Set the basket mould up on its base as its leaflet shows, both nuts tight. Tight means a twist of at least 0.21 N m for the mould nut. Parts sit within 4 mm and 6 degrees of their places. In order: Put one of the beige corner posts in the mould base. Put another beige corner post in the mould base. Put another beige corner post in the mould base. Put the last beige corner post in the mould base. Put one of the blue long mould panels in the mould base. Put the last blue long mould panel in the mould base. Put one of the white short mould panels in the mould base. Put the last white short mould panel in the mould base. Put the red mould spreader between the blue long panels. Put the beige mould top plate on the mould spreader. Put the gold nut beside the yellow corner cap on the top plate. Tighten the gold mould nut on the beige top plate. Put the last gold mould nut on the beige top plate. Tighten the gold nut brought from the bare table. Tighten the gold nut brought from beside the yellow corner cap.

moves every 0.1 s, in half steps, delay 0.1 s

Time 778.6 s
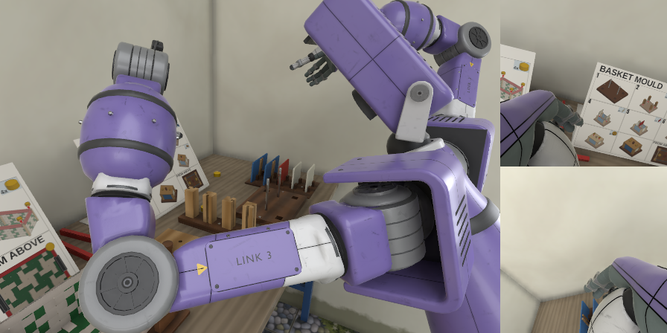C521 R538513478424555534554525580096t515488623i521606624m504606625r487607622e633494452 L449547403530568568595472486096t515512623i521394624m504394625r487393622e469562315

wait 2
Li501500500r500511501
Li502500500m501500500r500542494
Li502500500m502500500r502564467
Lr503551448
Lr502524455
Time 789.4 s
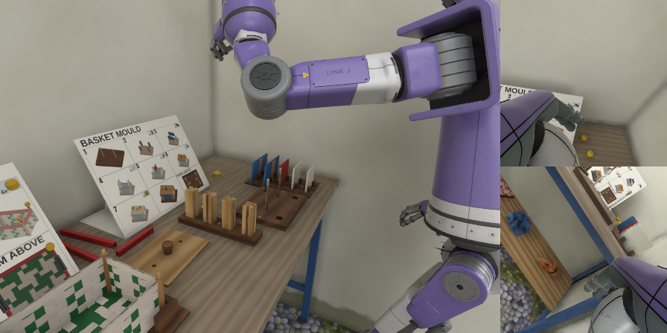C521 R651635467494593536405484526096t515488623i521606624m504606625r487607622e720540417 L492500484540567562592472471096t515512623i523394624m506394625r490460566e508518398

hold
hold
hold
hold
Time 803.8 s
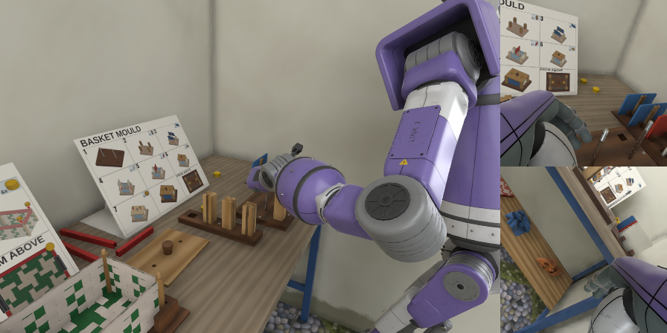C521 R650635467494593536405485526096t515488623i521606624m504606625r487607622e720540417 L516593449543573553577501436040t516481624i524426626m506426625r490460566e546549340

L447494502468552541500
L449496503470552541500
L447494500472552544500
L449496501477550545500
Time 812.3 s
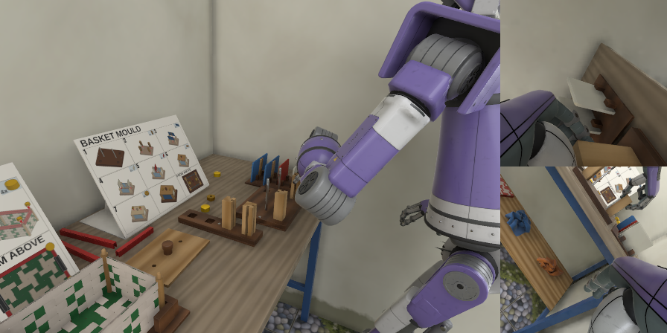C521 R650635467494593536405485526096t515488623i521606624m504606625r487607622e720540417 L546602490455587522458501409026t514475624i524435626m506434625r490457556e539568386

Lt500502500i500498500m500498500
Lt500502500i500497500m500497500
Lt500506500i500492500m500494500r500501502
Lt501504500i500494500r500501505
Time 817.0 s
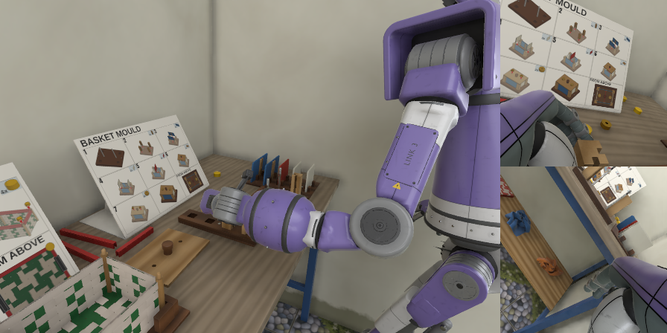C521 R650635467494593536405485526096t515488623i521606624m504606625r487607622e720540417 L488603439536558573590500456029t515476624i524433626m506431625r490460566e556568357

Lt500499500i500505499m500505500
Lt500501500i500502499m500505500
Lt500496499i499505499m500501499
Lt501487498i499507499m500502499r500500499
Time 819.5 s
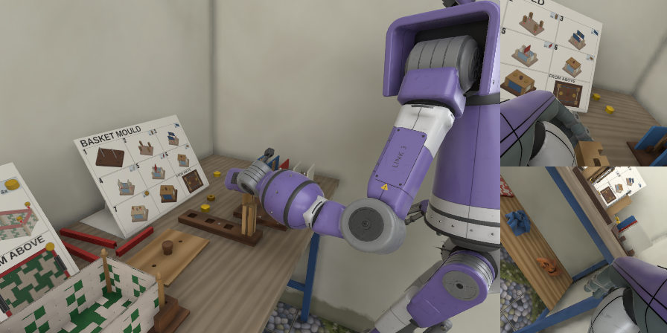C521 R650635467494593536405485526096t515488623i521606624m504606625r487607622e720540417 L502598465537557573589499455024t515475625i524436626m506436625r490457556e557572365

L496506499
L498508500
L500512500
L500512500
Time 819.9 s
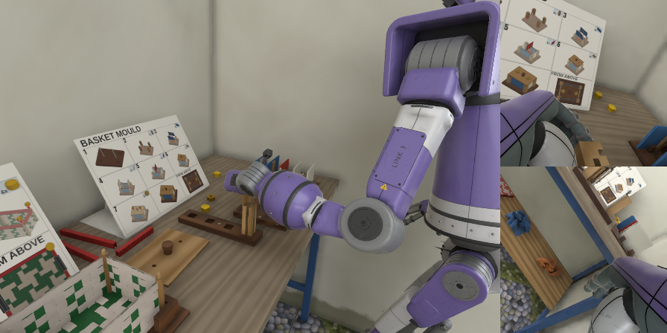C521 R650635467494593536405485526096t515488623i521606624m504606625r487607622e720540417 L501600465537557573590498456024t515475625i524436626m506436625r490457556e557573365

L500512500
L500512500
L500512500
L500510500
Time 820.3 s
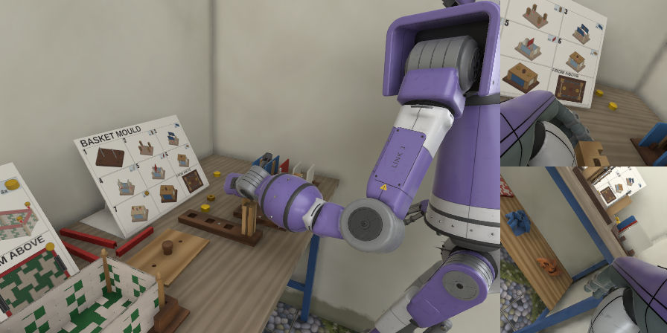C521 R650635467494593536405485526096t515488623i521606624m504606625r487607622e720540417 L501602465537557573590498456024t515475625i524436626m506436625r490457556e557573366

hold
hold
Lt502484496i499509497m500506498
L500498500t501494499i500504499m500502499
Lt500501500i500499500m500499500
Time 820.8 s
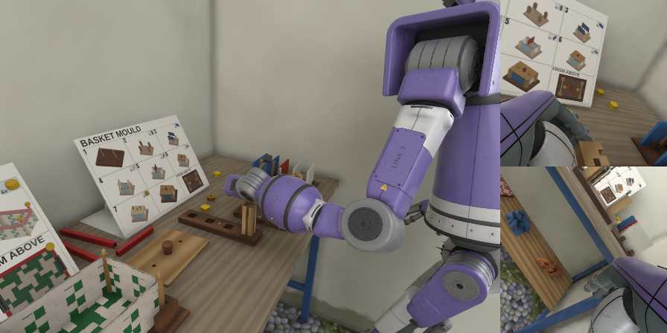C521 R650635467494593536405485526096t515488623i521606624m504606625r487607622e720540417 L501603465537557573590498456024t515475625i524436626m506435625r490457556e557573366

Lt500501500m500499500
Lt500501500i499498500m500498500
Lt500502500i500498500m500498500
Lt500504500i500494500m500495500r500500501
Lt500506500i500491500m500493500r500501505
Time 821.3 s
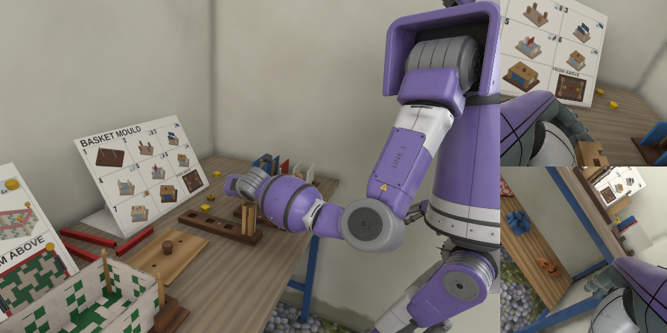C521 R650635467494593536405485526096t515488623i521606624m504606625r487607622e720540417 L501603465537557573590498456030t515478625i524433626m506433625r490457556e557573366

Lt500503500i500493499r500503506
Lt500500499i500497499r500502507
L500498498r500501505
L497484493r500500504
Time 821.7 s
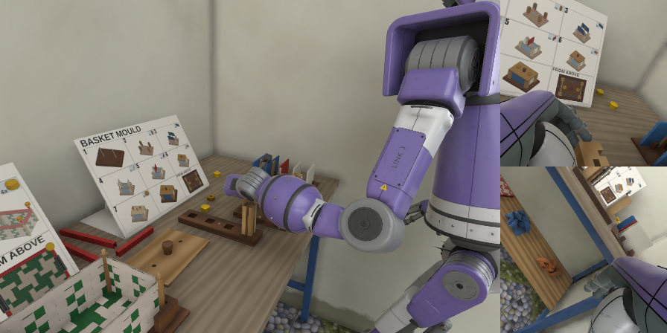C521 R650635467494593536405485526096t515488623i521606624m504606625r487607622e720540417 L501603465537557573590498456040t515481624i524426625m506426625r490460563e557573366

L493470484
L490458468
L490456447
L494470413495502503500e512474435
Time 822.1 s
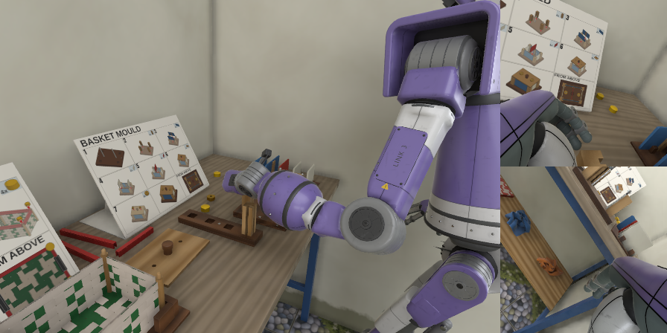C521 R650635467494593536405485526096t515488623i521606624m504606625r487607622e720540417 L500596461537557573590498456039t515481624i524426625m506426625r490460566e556570360

L499490386493502505500
L502500370493502507500
L503500376493502507500
L502502405
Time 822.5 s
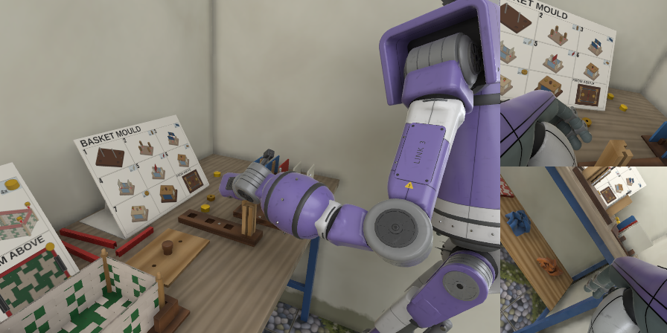C521 R650635467494593536405485526096t515488623i521606624m504606625r487607622e720540417 L499594441536561570590499455039t515481624i524426625m506426625r490460566e561565348

L502502437497500504500
L499502471
hold
L500500500
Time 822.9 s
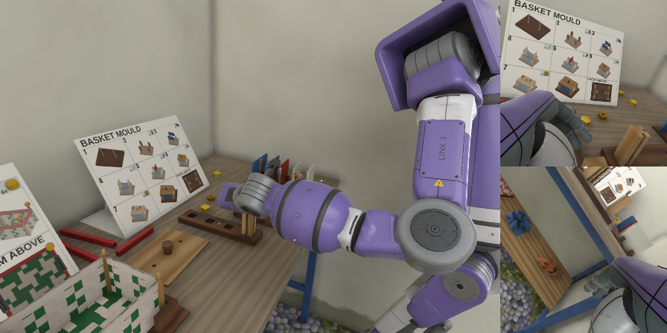C521 R650635467494593536405485526096t515488623i521606624m504606625r487607622e720540417 L500594426534564569590501455039t515481624i524426625m506426625r490460566e566561340

L500500500
L500502500
L503510507
L506518513
L509528518
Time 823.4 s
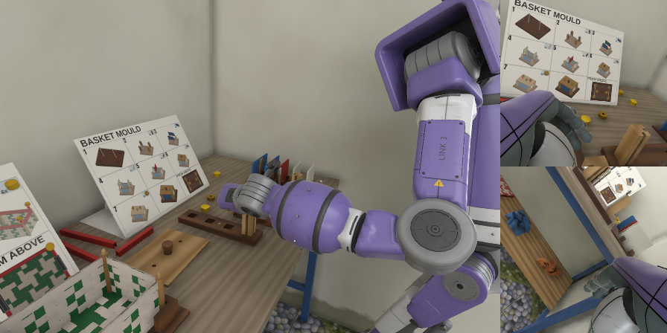C521 R650635467494593536405485526096t515488623i521606624m504606625r487607622e720540417 L500595427534564569589500455039t515481624i524426625m506426625r490460566e566562341

L509532518
L509532518
L507526516
L504516509
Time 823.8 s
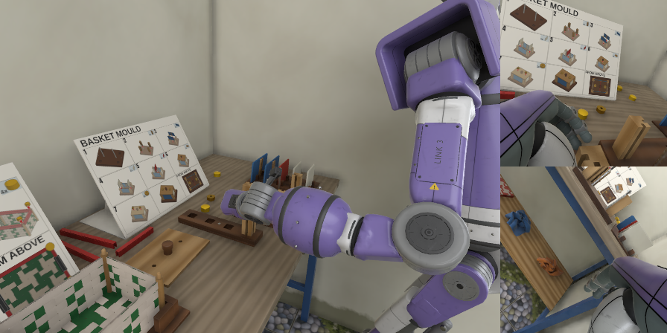C521 R650635467494593536405485526096t515488623i521606624m504606625r487607622e720540417 L502601431534564569589500455039t515481624i524426625m506426625r490460566e567565344

hold
L502500500498500500500
hold
L500500500
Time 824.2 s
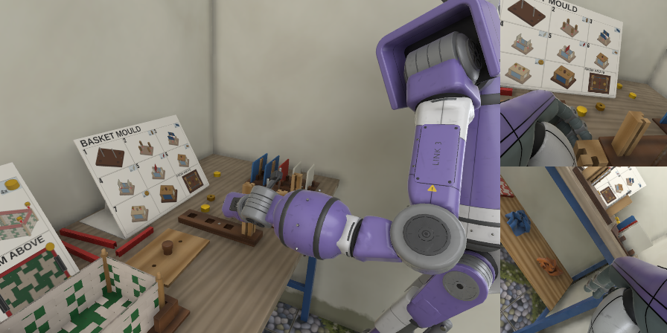C521 R650635467494593536405485526096t515488623i521606624m504606625r487607622e720540417 L502603432534564568589500455039t515481624i524426625m506426625r490460566e567565344

Lt500498500i500503500m500503500
Lt500496500i500505500m500505500
Li500505500m500505500
Lt500496500i500505500m500505500
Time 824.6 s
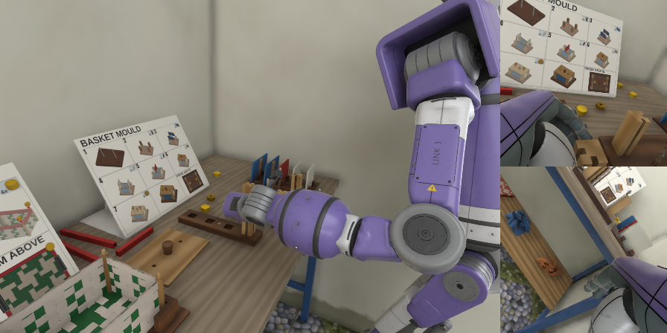C521 R650635467494593536405485526096t515488623i521606624m504606625r487607622e720540417 L502603432534565568589500455032t515478624i524430625m506430625r490460566e567565344

Lt500497500i500505500m500505500
Lt500497500i500505500m500505500
Lt500501500i500505500m500506500
Lt501497499i499502499m500502499
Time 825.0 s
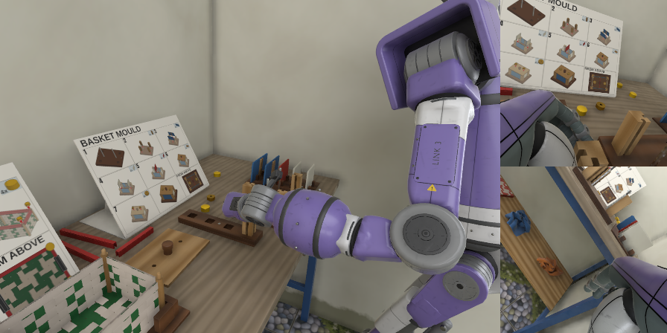C521 R650635467494593536405485526096t515488623i521606624m504606625r487607622e720540417 L502603432534565568589500455027t515477624i524435626m506435626r490460566e567565344

Lt501489498i499503499m500504498r500500498
Lt502481496i499505498m500505497r500500497
L500498500i499507498m499507497
L500484500t501483496i499509498m499509497r500500497
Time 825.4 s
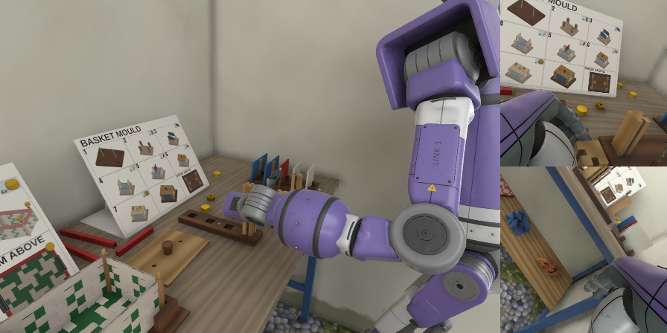C521 R650635467494593536405485526096t515488623i521606624m504606625r487607622e720540417 L502603432534565568589500455024t515474624i524435625m507435625r490460563e567565344

L500468500r500500497
L501452504
L503438515r500500497
L509420536
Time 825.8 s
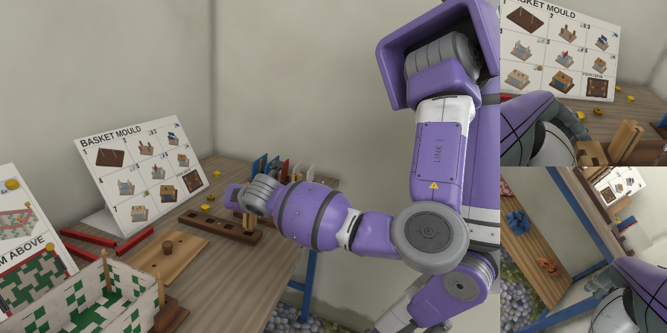C521 R650635467494593536405485526096t515488623i521606624m504606625r487607622e720540417 L503594433534565568590500455024t515475624i524435626m506435626r490460560e566562342

L514412556
L517402570r500499498
L519404575
L523414586
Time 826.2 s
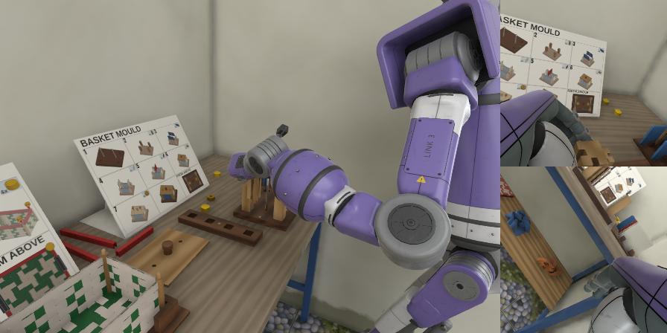C521 R650635467494593536405485526096t515488623i521606624m504606625r487607622e720540417 L505577444534565568589500455024t515475624i524435626m506435626r490459558e560561343

L525434594r500499499e445518567
L528460609e453530587
L529486615
L531510618r500499499
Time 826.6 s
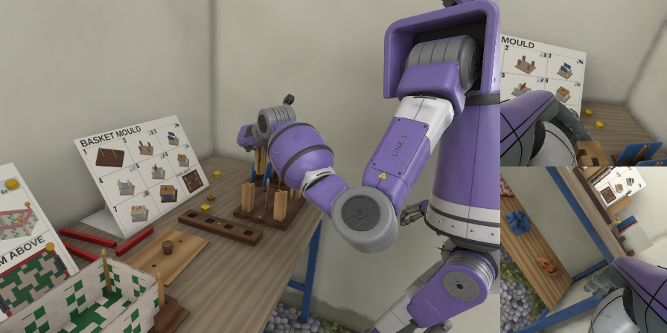C521 R650635467495593536405485526096t515488623i521606624m504606625r487607622e720540417 L511566467534565568589500455024t515475624i524435626m506435626r490458557e547566361

L530528613
L526556600
L524580588
L522592579
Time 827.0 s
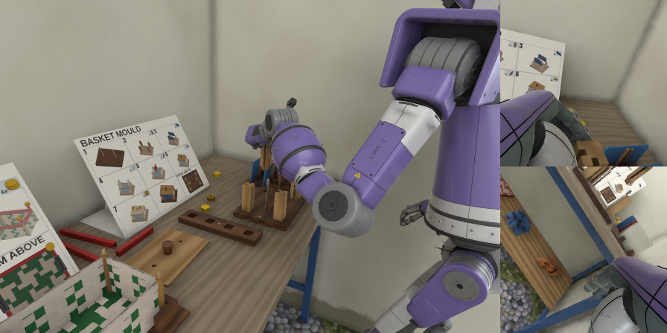C521 R650635467495593536405485526096t515488623i521606624m504606625r487607622e720540417 L516573487535565568589500455024t515475624i524435626m506435626r490457556e547571376

L521592573
L514584554
L510576532
L504560513
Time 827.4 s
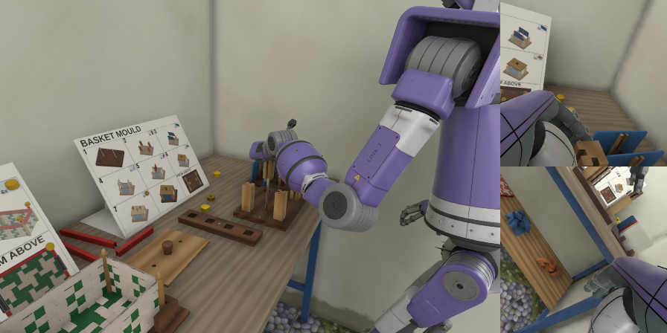C521 R650635467494593536405485526096t515488623i521606624m504606625r487607622e720540417 L520592501535564568589500455024t515475624i524435626m506435626r490457556e554576389

L502546502
L498526498
hold
hold
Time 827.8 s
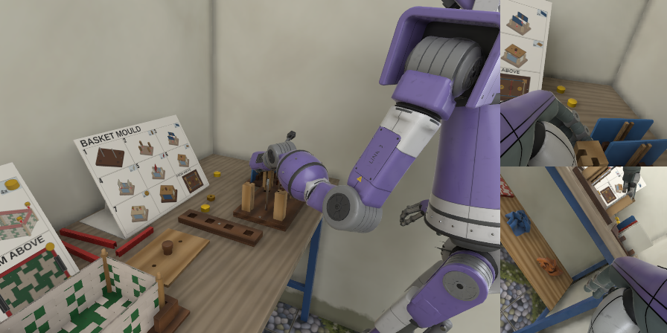C521 R650635467494593536405485526096t515488623i521606624m504606625r487607622e720540417 L520598501535564568589500455024t515475624i524435626m506435626r490457556e556577389

hold
hold
L498502500502500500500
L498504502
L498508500
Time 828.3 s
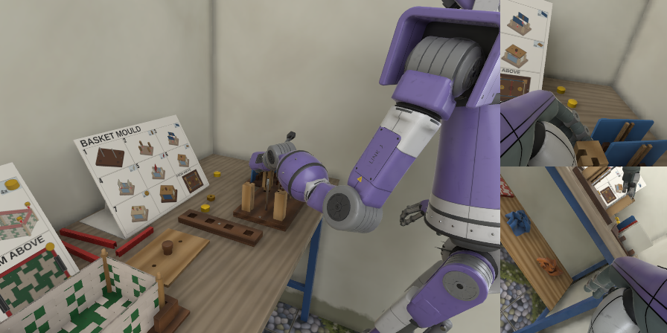C521 R650635467494593536405485526096t515488623i521606624m504606625r487607622e720540417 L519598501534564569589500455024t515475624i524435626m506435626r490457556e556577389

L500510500
L500512500
L500512500
L500512500t500483496m500508497
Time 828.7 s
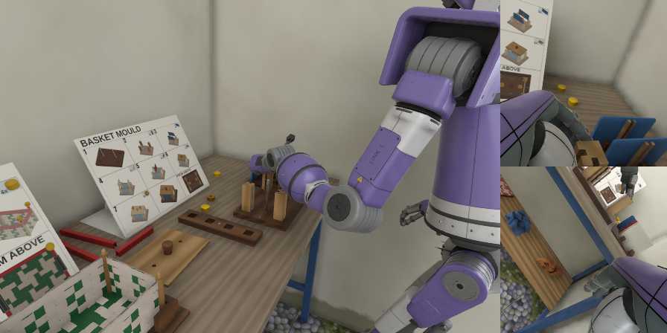C521 R650635467494593536405485526096t515488623i521606624m504606625r487607622e720540417 L519600501534564569589500455024t515475624i524435626m506435626r490457556e556577389

L500514500
L500512500
L500508500
hold
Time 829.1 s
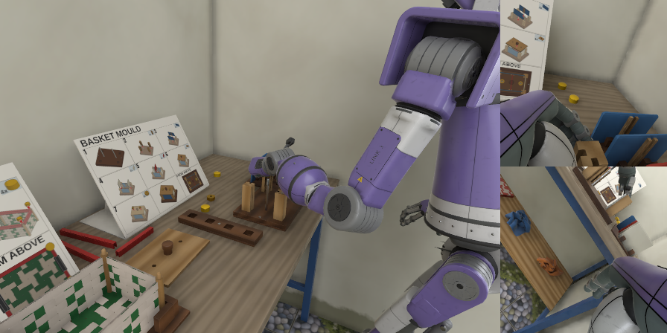C521 R650635467494593536405485526096t515488623i521606624m504606625r487607622e720540417 L519603501534564569589500455024t514475624i524436626m506435626r490457556e556577389

hold
Lt501489497i499505498m500505498
L500500500t500497500i500501500m500501500
Lt500501500i500499500m500499500
Lt500502500i500499500m500499500
Lt500502500i500498500m500498500
Lt500502500i500498500m500498500
L500498500t500505500i500493500m500493500r500501502
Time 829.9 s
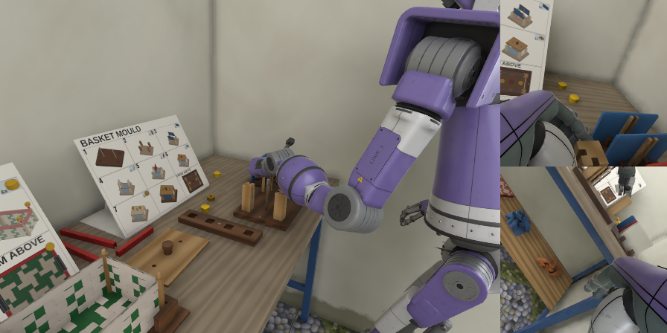C521 R650635467494593536405485526096t515488623i521606624m504606625r487607622e720540417 L519603501534564569589500455030t514478624i524433626m507433626r490457556e556577389

Lt500503500i500494500r500501505
Lt501501500r500501505
L500498498r500501505
L497488495r500501505
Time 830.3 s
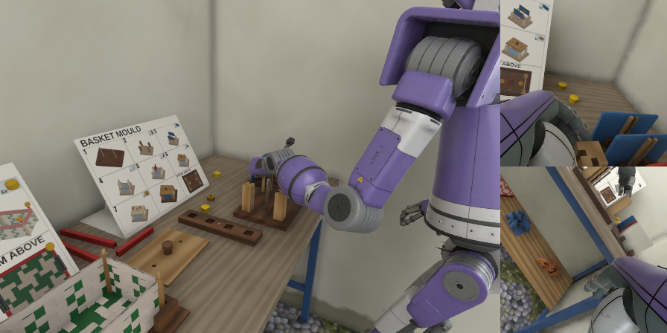C521 R650635467494593536405485526096t515488623i521606624m504606625r487607622e720540417 L519602501534564569589500455038t515480624i524427626m507426626r490459561e556577389

L494476491t500499500m500501500r500501505
L490460490
L488452498493500503500
L487462536482500509500
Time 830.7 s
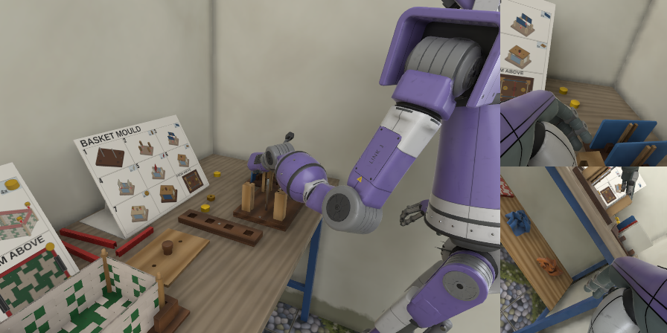C521 R650635467494593536405485526096t515488623i521606624m504606625r487607622e720540417 L517595500534565568589500455037t515479624i524427626m507427626r490460566e554576388

L485482579468500516500
L483494611459500521500
L484496619455500522500e462442652
L486494619457500523500e450416645
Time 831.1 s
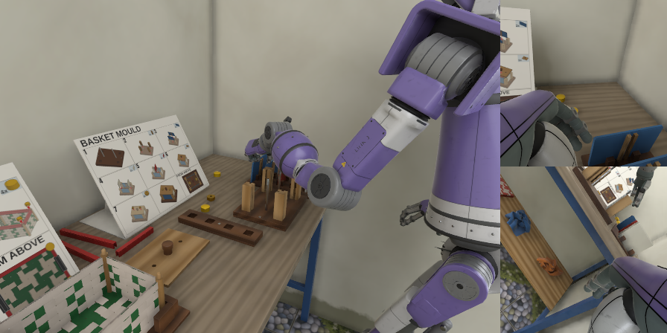C521 R650635467495593536405485526096t515488623i521606624m504606625r487607622e720540417 L514594518525584548589499455037t515479624i524427626m507427626r490460566e548570413

L484496605461498521500e461406633
L486498573471498515500
L494498546482500511500
L498500520
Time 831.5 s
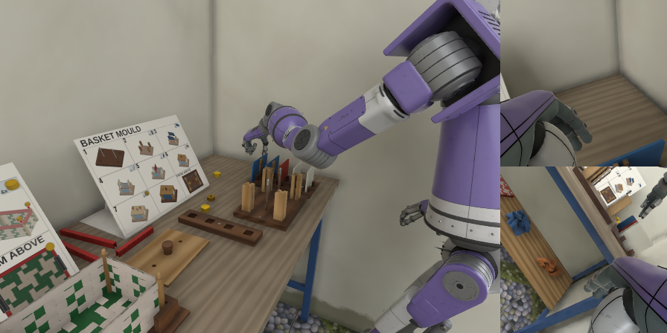C521 R650635467495593536405485526096t515488623i521606624m504606625r487607622e720540417 L511594534515595529589500455037t515479624i524427626m507427626r490460566e544554435

L499500506498500502500
hold
hold
L502514502t500497500i500504500m500504500
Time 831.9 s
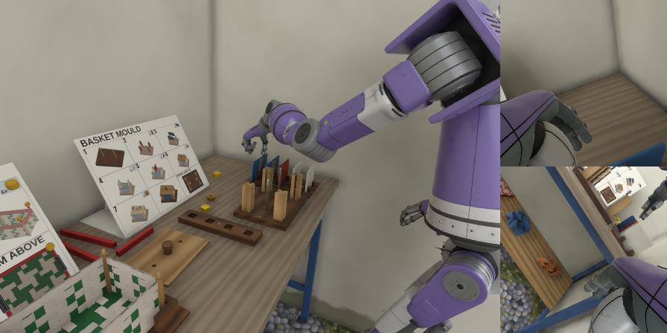C521 R650635467494593536405485526096t515488623i521606624m504606625r487607622e720540417 L511593535514595528589500455037t515479624i524427626m507427626r490460566e544553436

L503526505t500495500i500507500m500506500
L505538507t500495500m500506500
L504542509t500495500i500505499m500504499
L505540507t500497499m500503499
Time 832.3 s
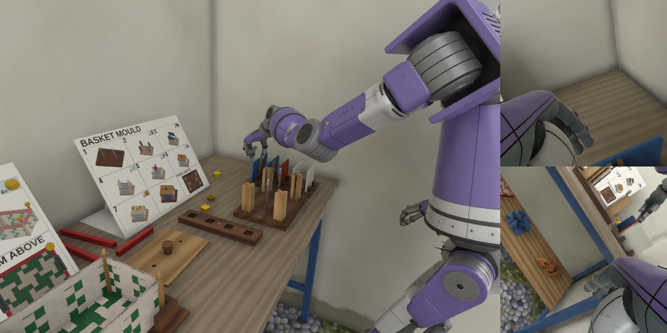C521 R650635467494593536405485526096t515488623i521606624m504606625r487607622e720540417 L511600536514595528589500455025t515474624i524434626m507434626r490460566e546554438

L505532507t500492498i499505499m500505498r500500498
L502518502t500499500i499500500m500501500r500501500
L500506502t500496500i500501500m500502500r500500499
Lt500503501i501498501m500497501r500500501
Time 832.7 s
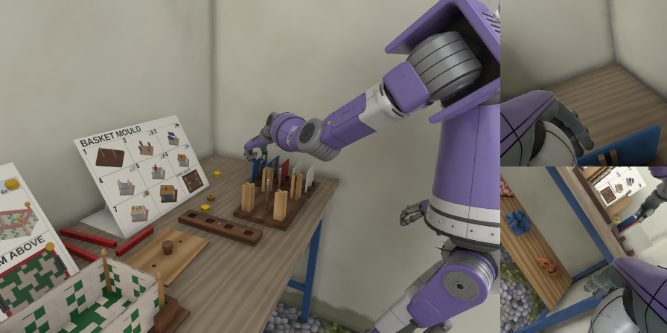C521 R650635467494593536405485526096t515488623i521606624m504606625r487607622e720540417 L512604537514595528589500455018t515470624i523436625m507437625r490460565e547554439

L500500500
Lt500499500i500501500m500502500
Lt500496500i500506500m500505500
hold
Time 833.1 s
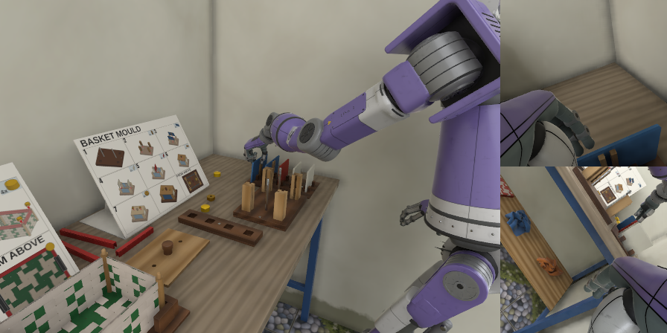C521 R650635467494593536405485526096t515488623i521606624m504606625r487607622e720540417 L512605537514595528589500455019t515470624i524436625m507437625r490460566e547554439

Lt500496500i500505500m500505500
Lt500497500i500506500m500505500
Lt500497500i500506500m500505500
Lt500497500i500506500m500505500
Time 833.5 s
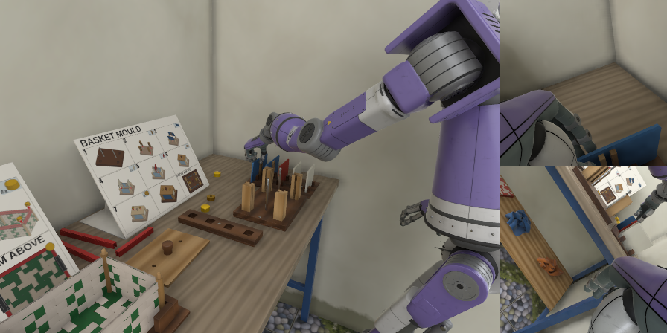C521 R650635467494593536405485526096t515488623i521606624m504606625r487607622e720540417 L512605537514595528589500455006t515465624i524444626m507444625r490460566e547554439

Lt500497500i500505499m500505500
Lt500499499i499502499m500501499
Lt500494498i499503498m499502498r500500499
Lt501489496i498504498m499503497r500500497
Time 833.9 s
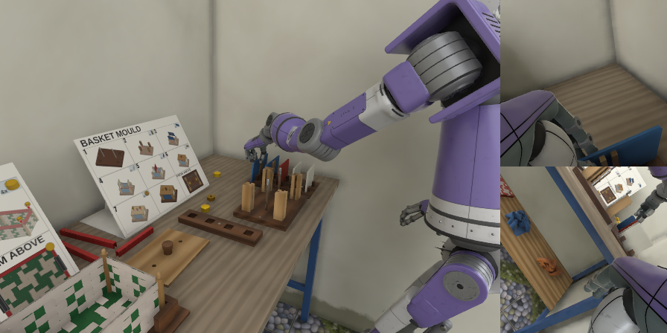C521 R650635467494593536405485526096t515488623i521606624m504606625r487607622e720540417 L512605537514595528589500455003t515465624i524447625m506446625r490460566e547554439

Lt501488496i499505498
L500496500m500504498r500500497
L500484500t501490497r500500497
L500466500
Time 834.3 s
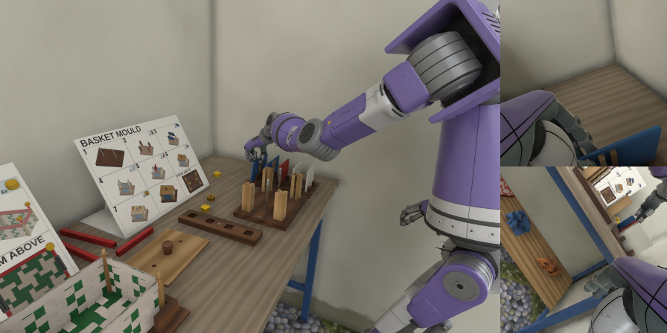C521 R650635467494593536405485526096t515488623i521606624m504606625r487607622e720540417 L512604537514595528589500455002t515463624i524447625m506446624r490460562e547554439

L501448496i498506498r500500497
L499432486
L497418463r500499497
L495408438e459512448
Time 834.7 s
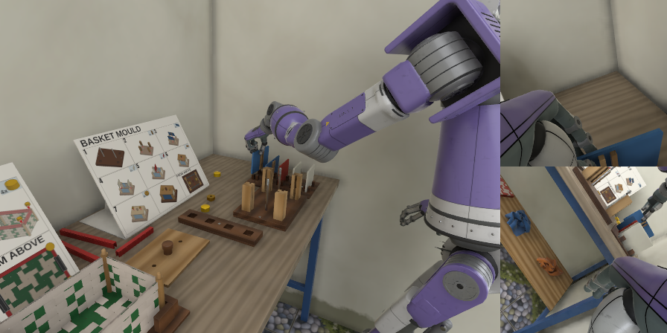C521 R650635467494593536405485526096t515488623i521606624m504606625r487607622e720540417 L512590534514595528590500455002t515463624i524447625m506446625r490459559e544554435

L495404420
L493410409r500499498
L492438393
L492472378
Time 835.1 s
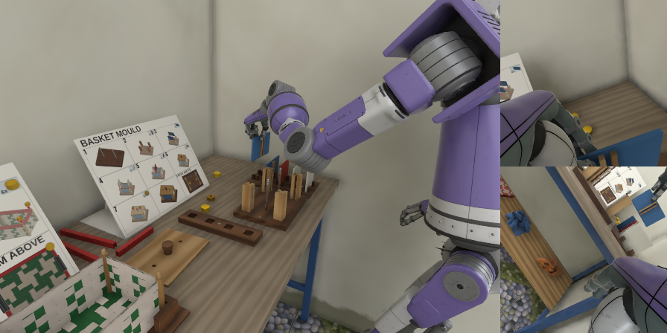C521 R650635467494593536405484526096t515488623i521606624m504606625r487607622e720540417 L511573515514595529590501456002t515463624i524447625m506446625r490458556e536558421

L490494368
L490498366
L491500374e484508381
L493504387
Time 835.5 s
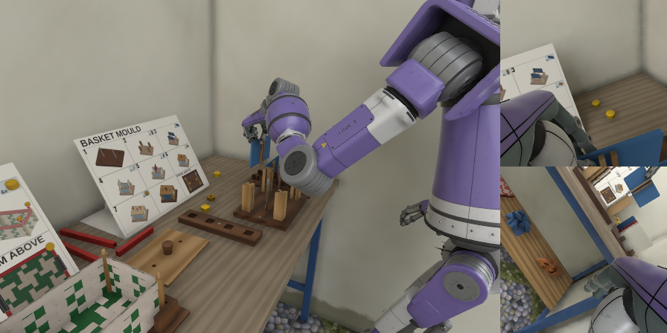C521 R650635467494593536405484526096t515488623i521606624m504606625r487607622e720540417 L509572489514595528590501455002t515463624i524447625m506446625r490458556e532562397

L494516424
L496526465
L498520489
hold
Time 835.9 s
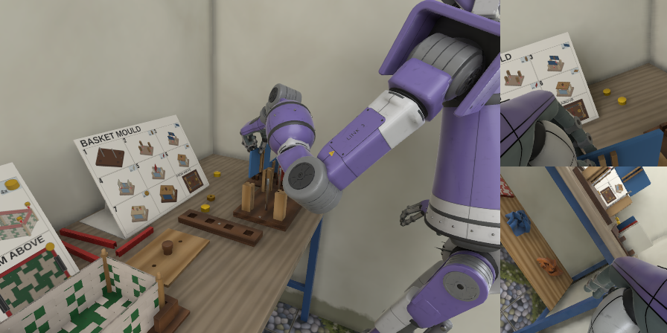C521 R650635467494593536405485526096t515488623i521606624m504606625r487607622e720540417 L508576478514595528589500455002t515463624i524447625m506446625r490458556e533563386

hold
hold
L500502500502498498500
L500506500507492497500
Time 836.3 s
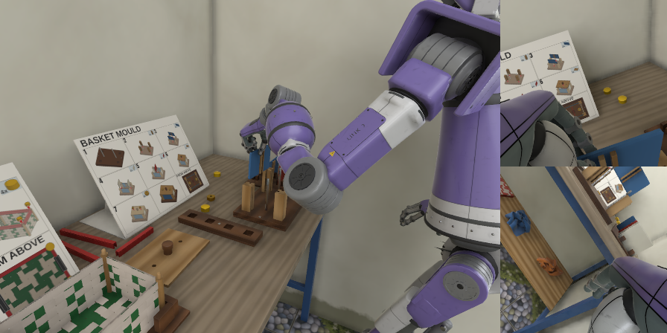C521 R650635467494593536405485526096t515488623i521606624m504606625r487607622e720540417 L508576478514595528590500456002t515463624i524447625m506446625r490458556e533563386

L500510500509490496500
L498512500
L498510500
L500512500
